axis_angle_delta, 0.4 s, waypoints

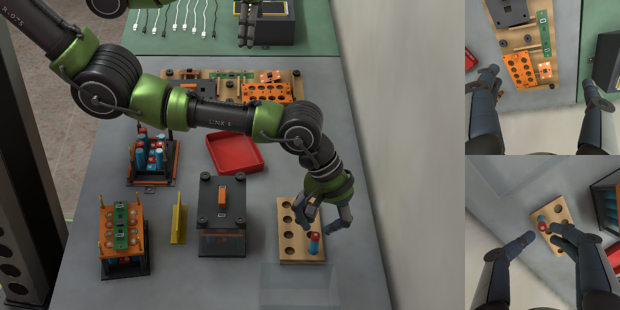R 726 -244 107, -7 2 -100, -96 26 8, 22, tips 0 -20 145, 12 19 146, -12 19 146. L 502 335 173, 0 0 -100, 9 100 0, 126, tips 0 75 145, 12 -74 147, -12 -74 147. Base. Camera 705 -1015 1004, -14 71 -69, 98 19 0

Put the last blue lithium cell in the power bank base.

right position: 0.1 0.0 -2.6; rotation: -0.45 -0.72 -0.53 1.0; gripper: 2.1; thumb: 0.0 0.0 0.0; index: 0.0 0.0 0.0; middle: 0.0 0.0 0.0
left position: 0.0 0.0 0.0
base: 0.0 0.0 0.0
